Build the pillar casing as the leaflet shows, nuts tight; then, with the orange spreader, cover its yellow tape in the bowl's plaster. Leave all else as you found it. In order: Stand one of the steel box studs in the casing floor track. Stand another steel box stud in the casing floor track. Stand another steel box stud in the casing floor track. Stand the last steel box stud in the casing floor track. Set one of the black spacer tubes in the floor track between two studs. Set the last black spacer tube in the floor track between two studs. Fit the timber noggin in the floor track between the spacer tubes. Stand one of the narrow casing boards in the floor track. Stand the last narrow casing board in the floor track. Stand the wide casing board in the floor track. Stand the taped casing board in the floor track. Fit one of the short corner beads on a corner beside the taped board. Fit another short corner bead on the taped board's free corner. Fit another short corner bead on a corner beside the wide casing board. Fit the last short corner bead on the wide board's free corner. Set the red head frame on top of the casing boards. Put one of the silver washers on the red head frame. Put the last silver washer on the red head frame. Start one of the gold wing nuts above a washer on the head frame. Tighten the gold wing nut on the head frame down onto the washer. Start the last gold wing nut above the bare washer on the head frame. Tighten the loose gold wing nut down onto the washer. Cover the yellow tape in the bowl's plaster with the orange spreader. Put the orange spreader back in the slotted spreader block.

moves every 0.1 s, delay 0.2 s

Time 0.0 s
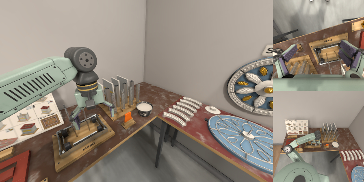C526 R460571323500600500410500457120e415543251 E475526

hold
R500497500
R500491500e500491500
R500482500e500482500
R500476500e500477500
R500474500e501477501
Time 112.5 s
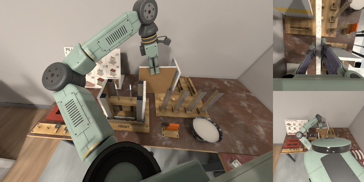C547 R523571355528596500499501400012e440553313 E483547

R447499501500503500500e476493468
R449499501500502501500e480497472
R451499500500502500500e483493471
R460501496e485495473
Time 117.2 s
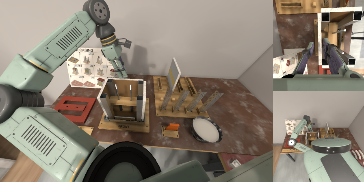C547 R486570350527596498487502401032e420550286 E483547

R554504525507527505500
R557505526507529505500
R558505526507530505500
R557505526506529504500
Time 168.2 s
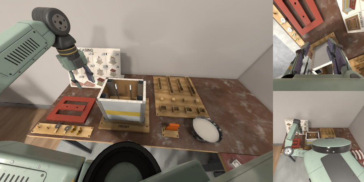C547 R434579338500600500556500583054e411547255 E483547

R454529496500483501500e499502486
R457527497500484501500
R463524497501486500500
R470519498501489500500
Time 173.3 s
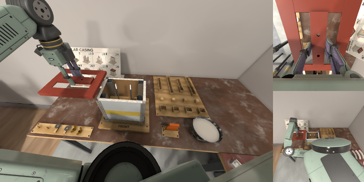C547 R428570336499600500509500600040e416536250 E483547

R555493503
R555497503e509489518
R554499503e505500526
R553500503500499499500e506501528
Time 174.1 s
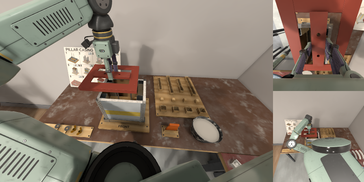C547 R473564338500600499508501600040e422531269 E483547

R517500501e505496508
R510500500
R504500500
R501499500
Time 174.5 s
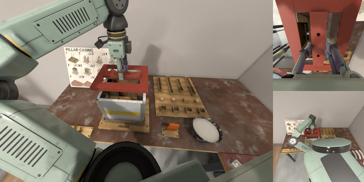C547 R486564338500600500508500600040e425531277 E483547

hold
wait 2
R500500494
R499500487
R499500482
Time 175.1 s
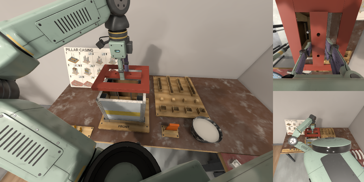C547 R486564338500600500508500600040e426530277 E483547

R499501481
R499501486
R499500491
R500499496
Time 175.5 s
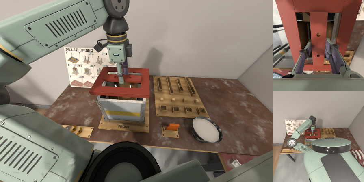C547 R486565332500600500508500600040e423531272 E483547

R500500499
R500505500
R500511500
R500514500
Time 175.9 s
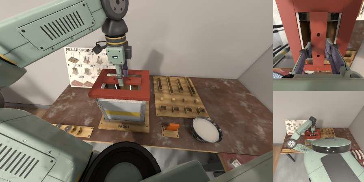C547 R486565330500600500508500600040e423531271 E483547

R500513500
R500508500
hold
hold
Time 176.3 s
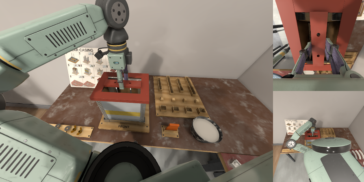C547 R486571330500600499508501600040e421533270 E483547

hold
R500500500
R500502500
R500504500e498504502
R500505500e498505502
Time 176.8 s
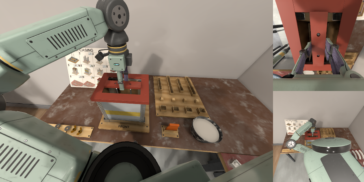C547 R486572330500600500508500600040e421533270 E483547

R500505500
R500505499
R500505499
R500505500
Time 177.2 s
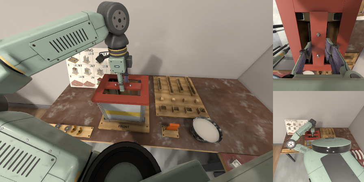C547 R486574330500600500508500600040e421535271 E483547

R500504500
hold
R500500500500500500500
hold
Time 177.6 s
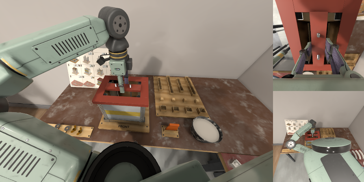C547 R486576330500600500508500600040e420535271 E483547

hold
R500500500500500500510
hold
hold
hold
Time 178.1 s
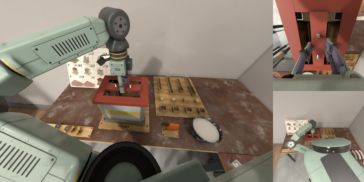C547 R486577330500600500508500600040e420535271 E483547

R500497500
R500491500
R500483500
R500475500
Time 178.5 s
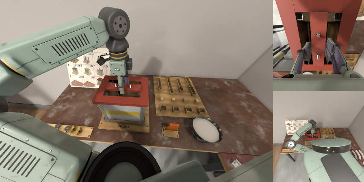C547 R486577330500600500508500600050e420535271 E483547

R500474499
R500481500
R500489500
hold
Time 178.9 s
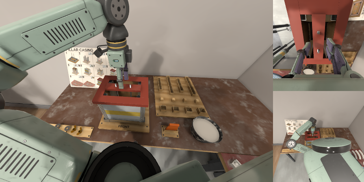C547 R486568330500600500508500600050e422531270 E483547

hold
hold
B497501499
B487506494
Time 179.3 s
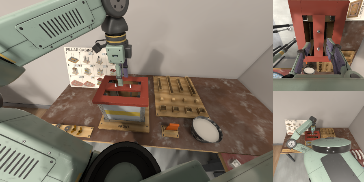C547 R486564329500600500508500600050e423530270 E483547

B473512486
B461518479
B453522476
B450523475
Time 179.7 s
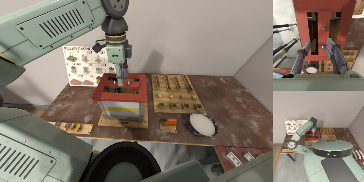C547 R486564329500600500508500600050e423530270 E483547

B454521476
B462517480
B475511487
B490505495
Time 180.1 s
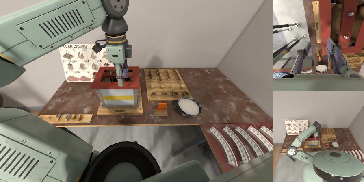C547 R486564330500600500508500600050e423530272 E483547

hold
hold
hold
hold
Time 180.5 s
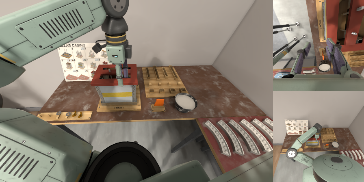C547 R486564329500600500508500600050e423530270 E483547

hold
hold
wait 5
R491501499500503500500
R480502498500508500500
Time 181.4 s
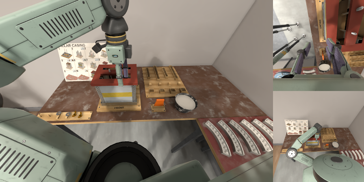C547 R486564329500600500508500600050e423530270 E483547

R465503497500514500500
R451504496500519500500
R443505495500522500500e483522472
R440506495500524500500e489510462
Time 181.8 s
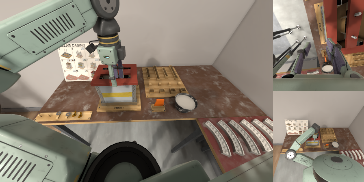C547 R477565329500600500520500598050e419535267 E483547

R438506494500525501500e494502460
R439506495500524501500e498499463
R439508495500524501500e500498467
R440512495500524501500e500502473
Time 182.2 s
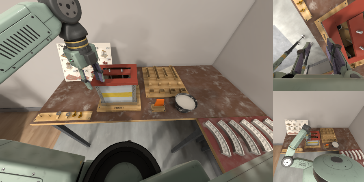C547 R452567327500600500551499586050e413542253 E483547

R445521495500522501500e497509479
R449531496500520501500e496512481
R451538496500519501500e496513483
R453540496500519501500e498511485
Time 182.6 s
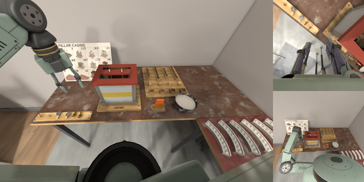C547 R427573325501600500577500563050e412544242 E483547

R454540496501518501500e496517489
R454539496501518501500
R456538497500518500500
R459536497500516501500
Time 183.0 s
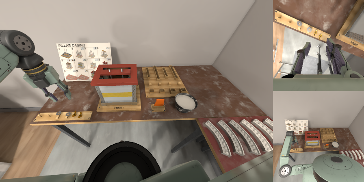C547 R409588323501600499591500542050e411550235 E483547

R465531498501514501500
R470526498501512501500
R476520499500509501500
R481516499500507501500
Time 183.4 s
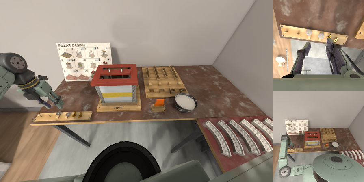C547 R391603321501600500598499519050e408561235 E483547

R488511500500505501500
R492507499500503501500
R496503500
hold
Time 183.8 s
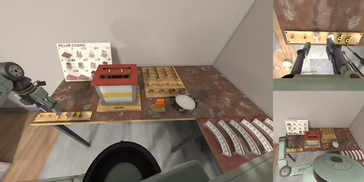C547 R381612321500600500600500505050e407565236 E483547

hold
hold
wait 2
R499506504500501500490
R498513507
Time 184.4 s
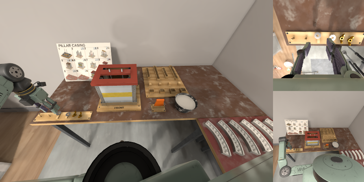C547 R380613321500600500600500504050e407565236 E483547

R497521508
R497525507
R498525505
R500521503
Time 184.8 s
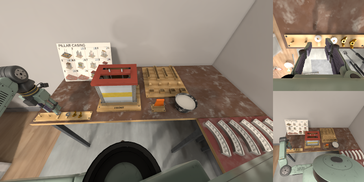C547 R379618323500600500600500503040e407568238 E483547

R500513500
R500507499
hold
R500501500
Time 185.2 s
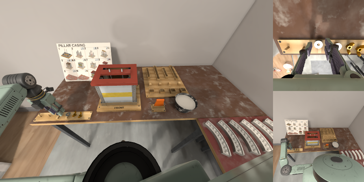C547 R378627324500600500600500503040e406572239 E483547

hold
R500500500500500500480
hold
hold
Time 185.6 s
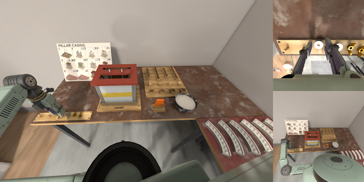C547 R378628324500600500600500503040e406572239 E483547

hold
hold
hold
R500500500500500500493
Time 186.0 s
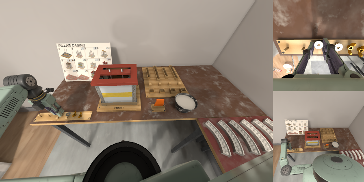C547 R378628324500600500600500503026e406572239 E483547

R500500500500500500504
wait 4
R500491500
R501481501
R504471502
R510465503
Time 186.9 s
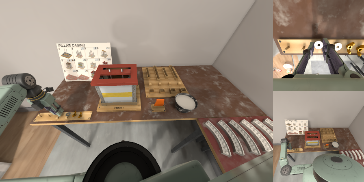C547 R378625324500600500600500503025e406572238 E483547

R522464506
R532467510
R539466513
R540467513e506471508
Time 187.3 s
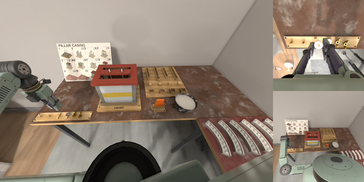C547 R385611326499600500600500503025e407564239 E483547

R540466513500500499500e508467507
R540466512
R541466513
R541466513
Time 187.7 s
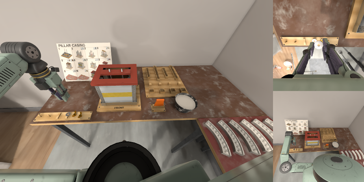C547 R402596332499600500600501503025e409553243 E483547

R541466513
R542466513e507485520
R542468513e506489522
R543471514e509485523
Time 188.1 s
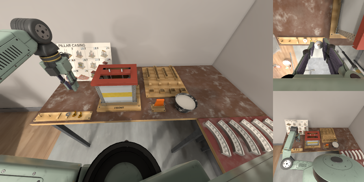C547 R420581337499600500600501503025e412543249 E483547

R546478515
R550486516
R552491516
R551493516
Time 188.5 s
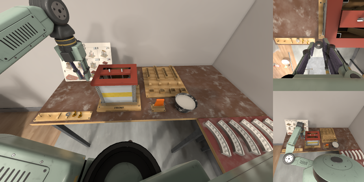C547 R437571342500600500600500503025e416537259 E483547

R550495516e511495531
R549497516e509504536
R545499514e509509536
R539500512e511504529
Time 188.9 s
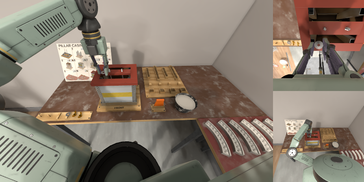C547 R462568350500600500600500503025e422532271 E483547

R532500510
R525500508
R515502505
R508503503
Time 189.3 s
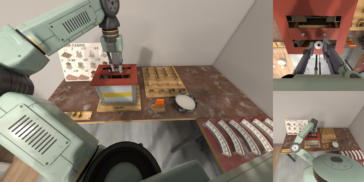C547 R476567354500600500600500503025e427533284 E483547

R503502501
hold
hold
hold
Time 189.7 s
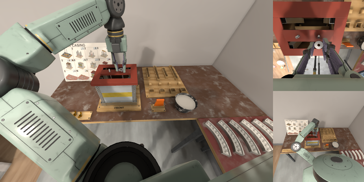C547 R481568356500600500600500503025e429532286 E483547

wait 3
R500501507
R499502513
R500502513
R500501510
R500500505
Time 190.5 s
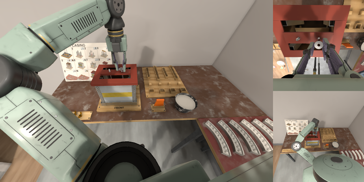C547 R481568358500600500600500503025e430533288 E483547

R500501501
R500504500
R500508500
R500510500
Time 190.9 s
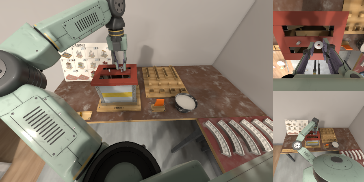C547 R481569361500600500600500503025e431533290 E483547

R500509500
hold
hold
R500500500
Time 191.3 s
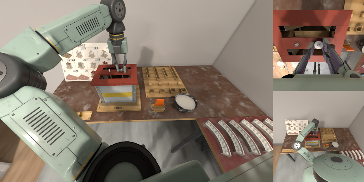C547 R481573361500600500600500503025e430534290 E483547

hold
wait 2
R500500500500500500510
R500500500500500500509
hold
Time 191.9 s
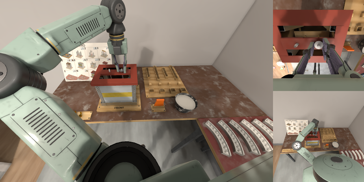C547 R481573361500600500600500503025e430535290 E483547

hold
hold
hold
R500495500
R500487500
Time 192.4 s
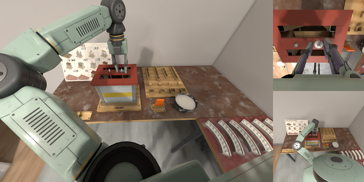C547 R481573361500600500600500503034e430535290 E483547

R499479499500500500514
R496475498
R488479495
R477489490
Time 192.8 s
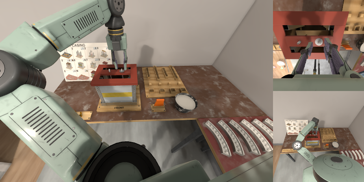C547 R480568361500600500600500503036e431533290 E483547

R465500483
R454505478
R446508475
R445508475
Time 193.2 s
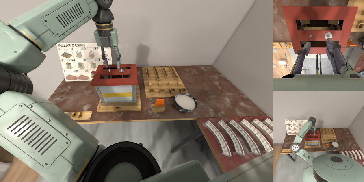C547 R468563355500600500600500503048e428532283 E483547

R444509474
R446509474
R448513475
R451518477e489513466
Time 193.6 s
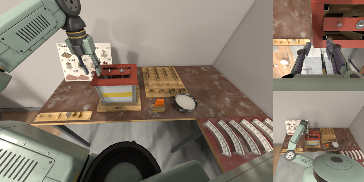C547 R445567344500600500600499503048e418538267 E483547

R455527480e493508466
R459537481
R461544482
R464546483e495515472
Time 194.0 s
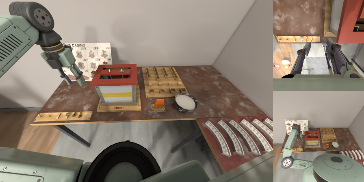C547 R424576335500600500600500503048e412544252 E483547

R465545484e498510474
R467541484e497516479
R470537486e496520484
R473533488e497518486
